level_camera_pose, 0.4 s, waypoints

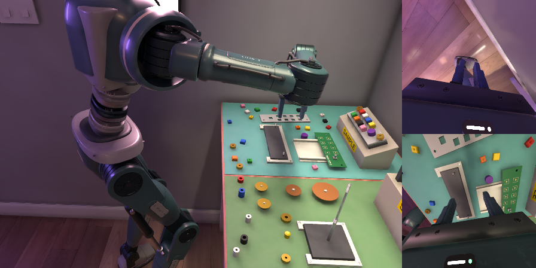R 312 549 909, 0 100 0, 100 0 -5, 63. L -422 1051 1098, -1 100 -3, 84 3 55, 21. Base. Camera 1454, 1 57 82, 100 -1 0
R578637477500600500600500495063 L395763524499600497584503555021 B500500500

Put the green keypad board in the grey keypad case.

R604640465500600500600500496063
